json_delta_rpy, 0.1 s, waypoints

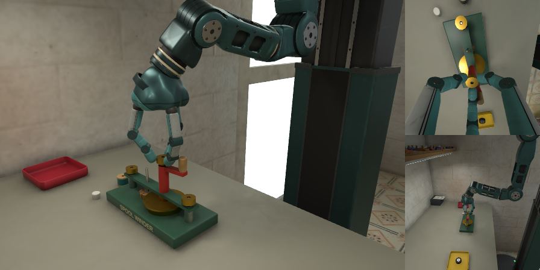R 408 2 133, 0 0 -100, -87 49 0, 23, tips 0 -20 153, 16 10 152, -18 10 152. Base. Camera 628 484 340, -51 -80 -31, -84 54 0

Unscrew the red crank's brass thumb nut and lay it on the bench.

{"arm": {"position": {"x": 0.1, "y": 0.1, "z": 0.2}, "rotation": {"roll": 0.0, "pitch": 0.0, "yaw": -27.0}, "grip": 0.18, "thumb": {"thumb_x": 0.0, "thumb_y": -1.4, "thumb_z": -0.5}, "index": {"index_x": 1.4, "index_y": 0.7, "index_z": 0.0}, "middle": {"middle_x": -1.3, "middle_y": 0.6, "middle_z": -0.1}}}
